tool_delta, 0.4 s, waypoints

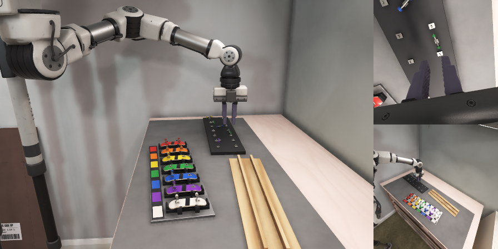R 143 297 933, 0 100 0, 100 0 -4, 19. Base. Camera 375, -1 31 95, 100 2 0

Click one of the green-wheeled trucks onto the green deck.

R522507518500500481500 B500500500
